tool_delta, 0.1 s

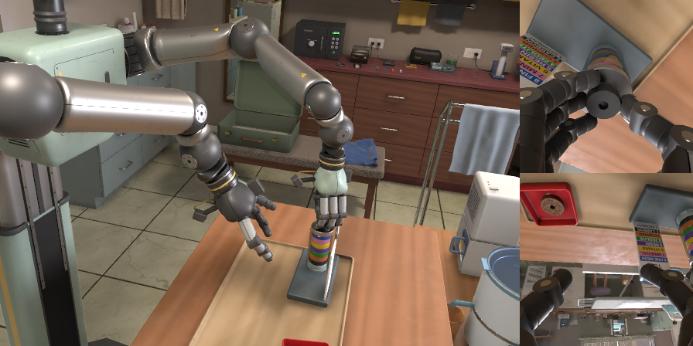R 44 534 776, 57 82 -1, 1 0 100, 62, tips 0 -41 145, 23 103 129, 0 39 147, -23 102 129. L 191 594 968, 0 100 0, -27 0 96, 26, tips 0 20 144, 23 -15 145, 0 -24 147, -23 -15 145. Base. Camera 760, 3 44 90, 100 -6 0

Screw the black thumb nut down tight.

R500500500500500500501t500500500i500500500m500500500r500500500 L500499499500500553486t500498500i500497501m500506499r500497501 B500500500
